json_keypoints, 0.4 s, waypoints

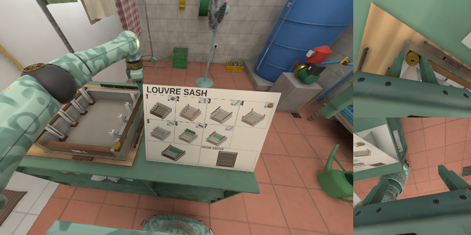R 402 -364 1058, -1 -1 -100, -1 -100 1, 110. L 686 234 870, 1 -1 -100, -95 -30 -1, 35. Base. Head 5 50. Camera 198 7 1244, 64 6 -77, 9 -100 0
{"right": {"points": [402.5, -362.8, 1178.2, 402.1, -298.6, 1057.8, 401.2, -428.6, 1058.7]}, "left": {"points": [684.1, 234.2, 990.5, 659.4, 225.2, 870.2, 711.9, 241.8, 870.8]}, "base": [0.0, 0.0, 0.000], "head": [0.094, 0.871]}

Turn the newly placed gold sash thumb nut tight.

{"right": {"points": [402.4, -362.7, 1178.1, 402.0, -298.5, 1057.7, 401.1, -428.5, 1058.6]}, "left": {"points": [685.2, 234.6, 990.8, 676.1, 208.3, 870.9, 695.2, 260.0, 870.8]}}
